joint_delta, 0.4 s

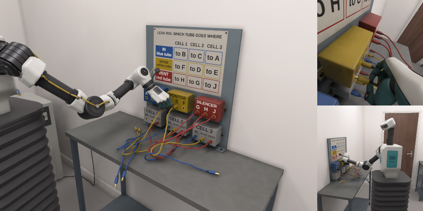R joints 34 28 72 -14 -93 98, 518 -566 178, 33 -8 -94, -30 -95 -2, 0, tips 17 37 106, 19 56 108, 7 45 63, -10 43 56, -22 42 51. Torso joints 443. Base. Camera -558 -994 636, 86 37 -36, 40 -91 1

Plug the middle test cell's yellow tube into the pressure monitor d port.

R525489473485508494500t502510495i501491495m500500501r500500500l500500500 B500500500
